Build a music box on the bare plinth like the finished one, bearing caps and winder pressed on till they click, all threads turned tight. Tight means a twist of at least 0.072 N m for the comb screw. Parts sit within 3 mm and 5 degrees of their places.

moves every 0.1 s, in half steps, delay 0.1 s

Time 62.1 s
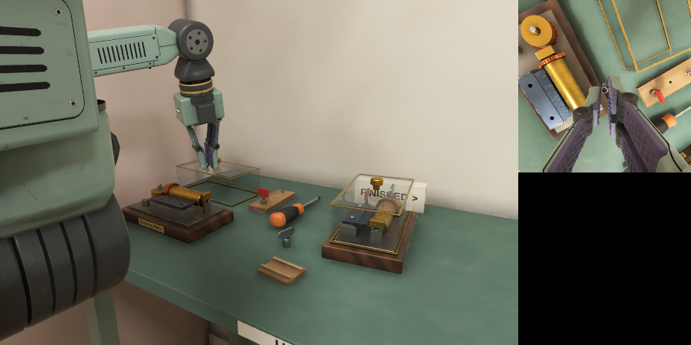C516 R469548445504597522585486550008e396503378

R423524464474440496500
R434528469473446499500
R454526478479460501500
R476520488487474501500
R491512496493488502500
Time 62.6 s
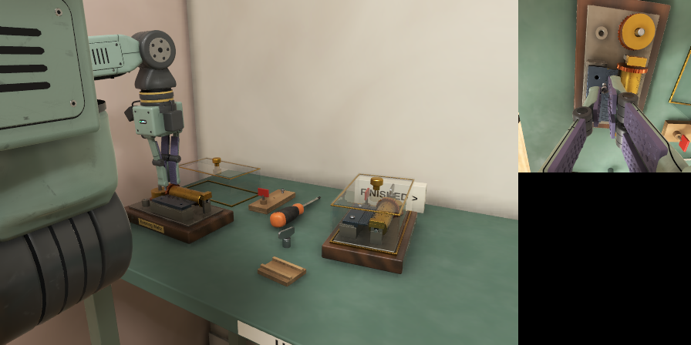C516 R450554436501600503548497587008e388503369

R498504500
R500500500500500500500
hold
R500500500
R500506500
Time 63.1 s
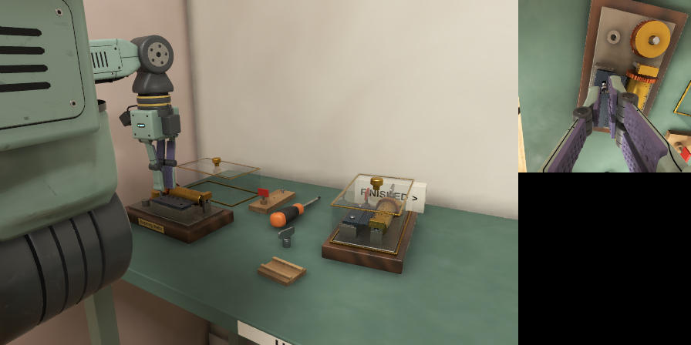C516 R449555435500600500543500590008e388503369

R500510500
R500510500
R500508500
R500506500e498510501
R500504500
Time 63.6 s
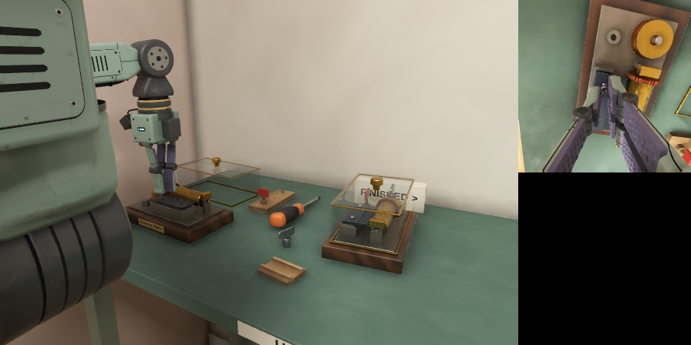C516 R449558435500600500543500590008e388505369

hold
R500502500
hold
hold
R500504500
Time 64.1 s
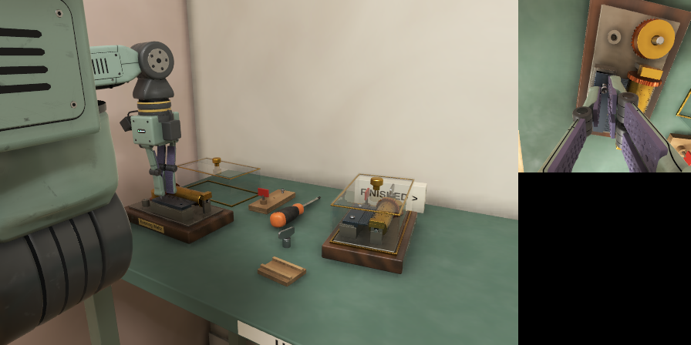C516 R449558435500600500544500590008e388505369

R500506500
R500508500
R500508500500508500500
R499506498500550500500
R497502495500594500500
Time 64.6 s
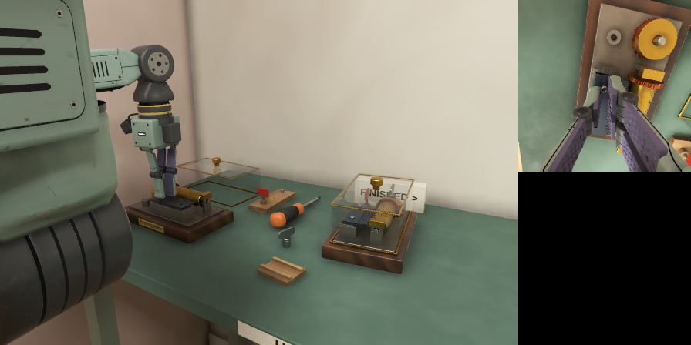C516 R449560435500600500550500587008e387507370

R495500497500616500500
R495500497498620500500
R494500499498622500500
R494500500500622500500e498512501
R494500500500622500500e499498498
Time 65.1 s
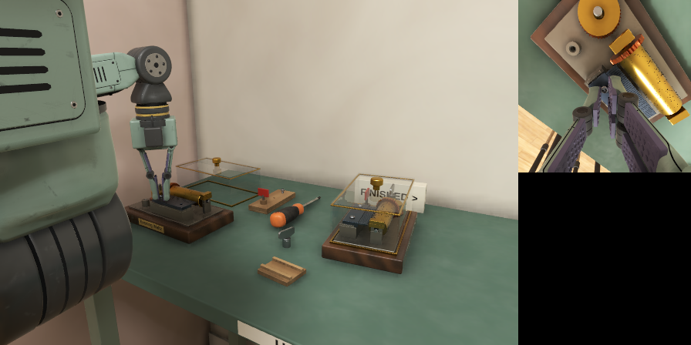C516 R448560435500600500599500510008e386513370

R493500502500624500500
R495500503500622500500
R497500505500624500500e500492498
R497500505500620500500
R499500506500620500500
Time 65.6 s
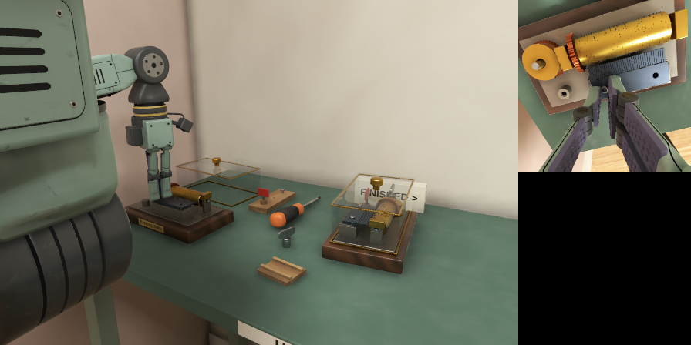C516 R447560435500600500541500409008e386513370

R500500506500620500500e503496503
R500500506500622500500e504488501
R503500505500622500500
R503500505500620500500e504506507
R505500503500620500500e504490501
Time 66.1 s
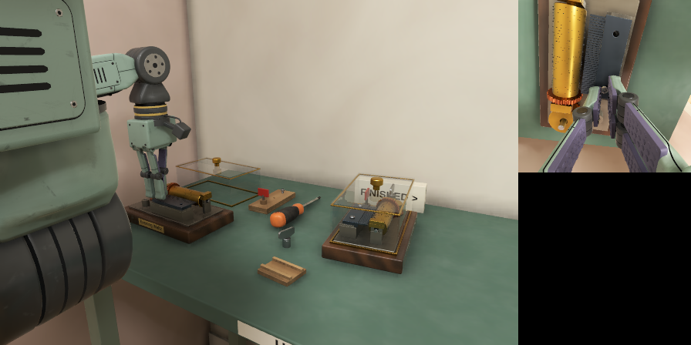C516 R447560437500600500445500416008e387514371

R505500503500622500500
R506500501500622500500
R506500501500606500510
R500500500500522500505
R496498499500432500500
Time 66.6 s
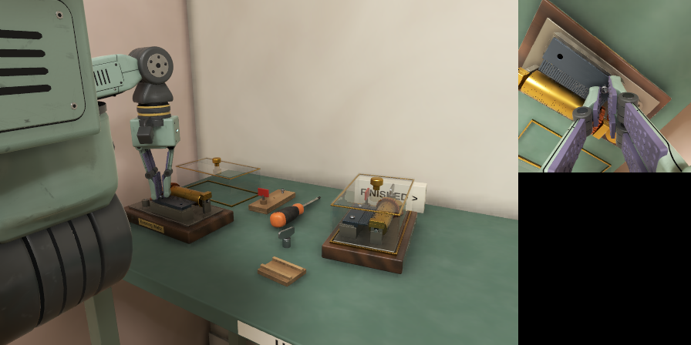C516 R448560438499600500400499508009e387516373

R494496499500388500500
R494496499500378500500
R495498497500378500500e499468487
R497498495500380500500
R498500493500378500500
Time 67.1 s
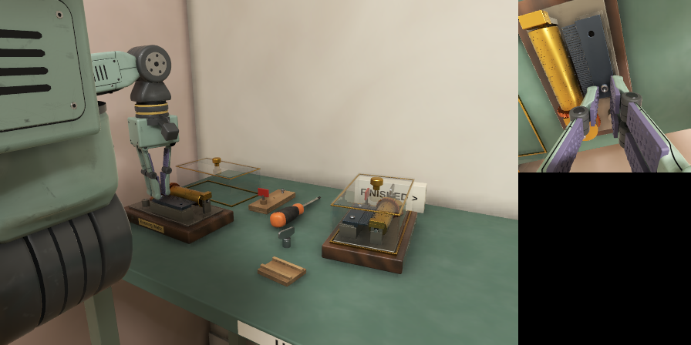C516 R447559437499600500430499428013e387510371

R498500493502380500500
R499500496502380500500
R501498494500380500500
R501500494500376500500e501486494
R503500497500380500500e499496496
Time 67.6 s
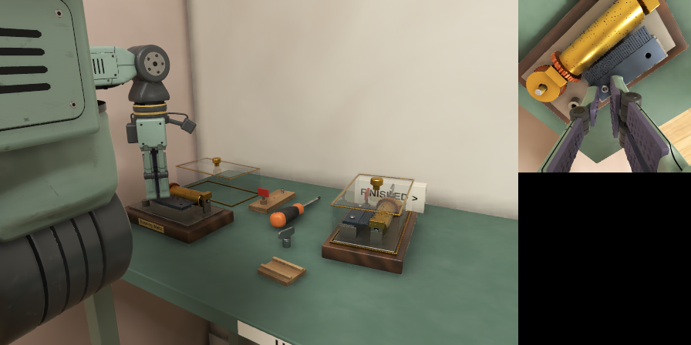C516 R447559435499600500535500406013e388501367

R505500497500380498500e499500498
R505500497502378500500e498502500
R505500497500380500500
R506500500500380500500e503502505
R506500501500378500500
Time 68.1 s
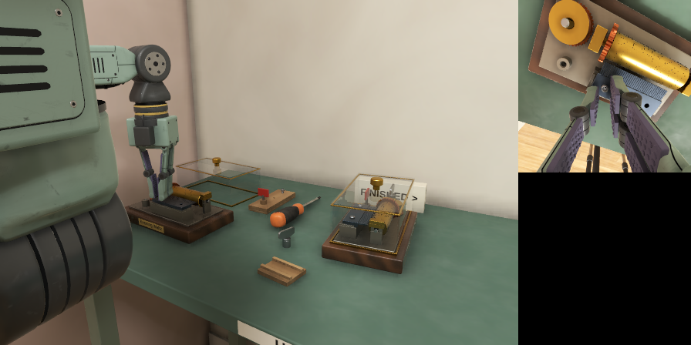C516 R448559435500600500600500490013e388500367

R506504501500376500500e500510506
R503504503500376500500e503502505
R503504503500394500494e502506507
R501500502500476500500
R499502498500570500500
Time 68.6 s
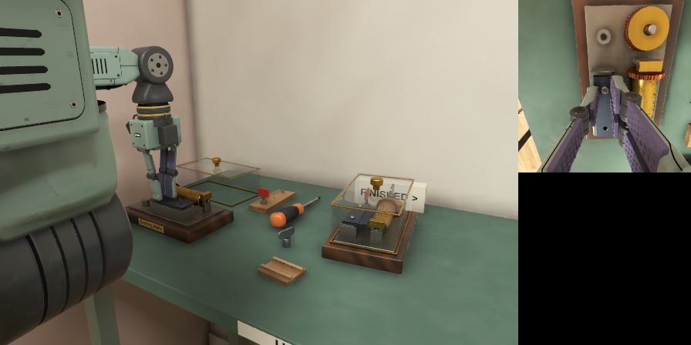C516 R449560435500600500555500584012e388501368

R495502497500614500500
R495500497500622500500
R494500499500622500500e492538506
R494500500500620500500
R494500500500624500500
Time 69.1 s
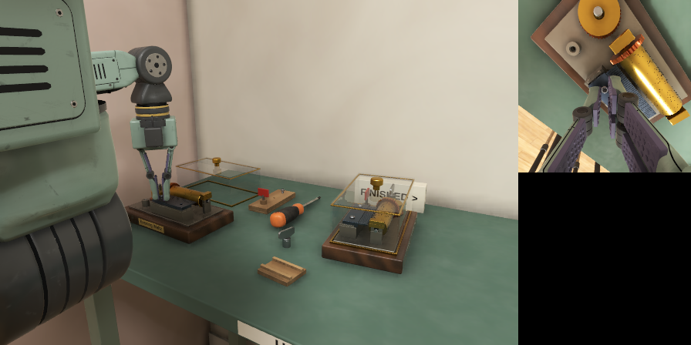C516 R448560435500600500599500510008e386509369

R493500502500622500500
R495500503500620500500e501502502
R497500505500622500500e502494500
R497500505500622500500
R499500506500624500500e504506507
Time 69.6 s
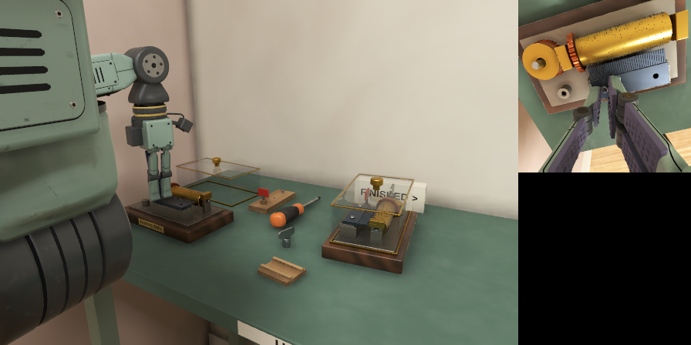C516 R447560435500600500542500409008e386514370

R500500506500622500500e505490503
R500500506500620500500
R503500505500620500500
R503500505500624500500e505498505
R505500503500620500500e504486501
